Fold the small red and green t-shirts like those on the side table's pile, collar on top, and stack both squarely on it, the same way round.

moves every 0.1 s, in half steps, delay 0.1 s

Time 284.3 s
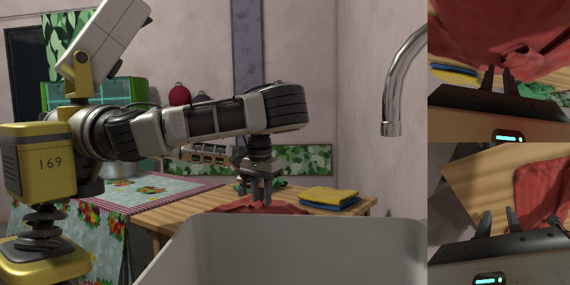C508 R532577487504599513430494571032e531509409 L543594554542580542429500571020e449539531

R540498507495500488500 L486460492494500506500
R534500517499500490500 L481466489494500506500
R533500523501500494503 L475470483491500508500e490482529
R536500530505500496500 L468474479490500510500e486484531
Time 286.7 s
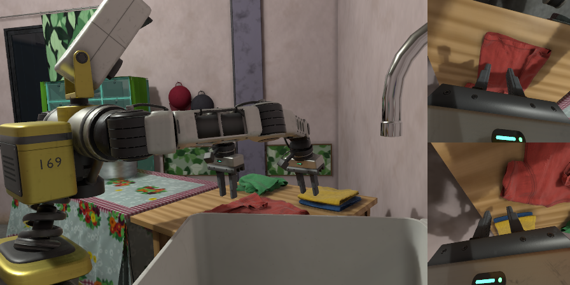C508 R574582522521596520429500571035e529518448 L509578506504600506430499571034e445536541

R496510511 L516516440491500508500e525482457
R496506507 L511508465
L504502489
hold
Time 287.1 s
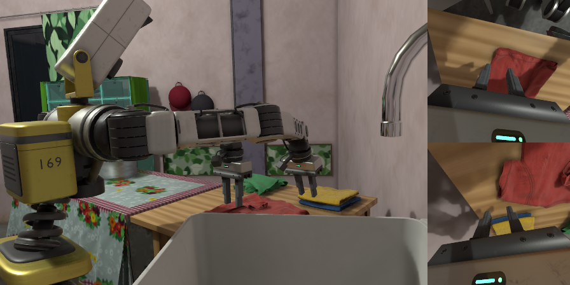C508 R574584524521596520430500571035e528519451 L511580496499600500430499571034e450534532

hold
R502504501 L499508497
R502508504 L499516495
R501512505 L498520492
R500512504501502498500 L498518492
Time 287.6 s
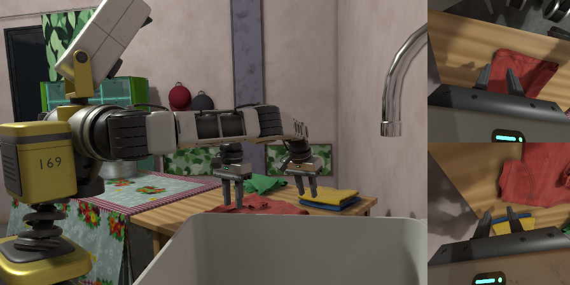C508 R574585525521596520430500571035e528519451 L511582495499600500430499571034e450535532

R500512504 L497518494
R501514503503500499500 L497518494500500500497
R500514504 L499520495
R501514503 L499520495
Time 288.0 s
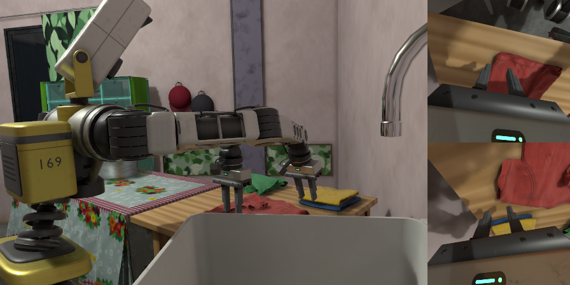C508 R574588526522595522430500571035e528521452 L510586493500600500430499571031e449537531

R501514503501500498500 L498518496
R501514503 L498518496
R502516501 L499520497
R502516501 L499520497498500499500
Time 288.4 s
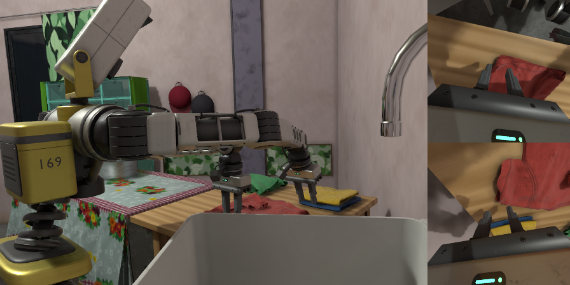C508 R574590526523595522430500571035e527523452 L510590492499600500430499571031e449539530

R500516500 L498518499
R499516502501500498500 L500518500
R500518500 L500520500
R500518500 L500520500
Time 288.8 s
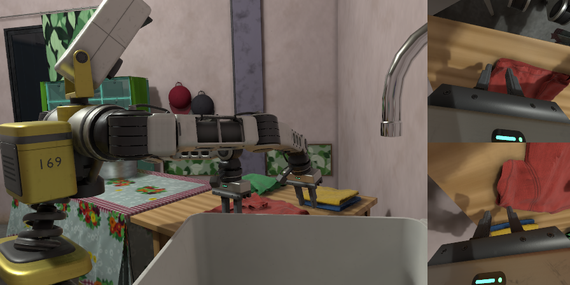C508 R574594526523595522430500571035e527525453 L510594492500600500430500571031e449541530

R500518500 L500520500
R501518503 L500518500
R502520501 L500518500
R500520500 L500518500
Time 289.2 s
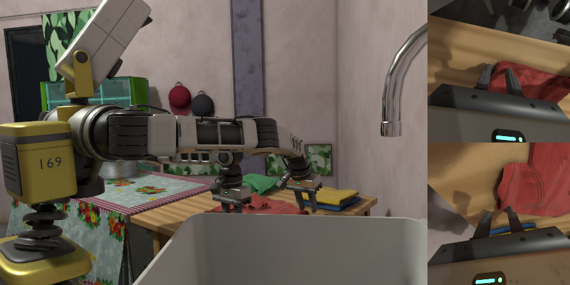C508 R574598526523595522430500571035e526527454 L510598492500600500430500571031e448543530

R500512500 L498512499
hold
L500500500
hold
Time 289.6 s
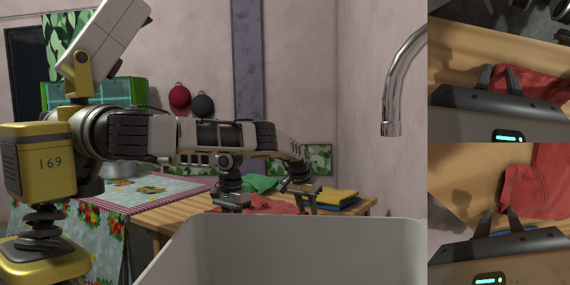C508 R574601527523595523430500571035e526528455 L510601492500600500430500571031e448545529

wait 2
R501502498 L500502500
R501504498 L500504500
R500506500 L500506500
R500506500 L500508500
R500508500 L500508500
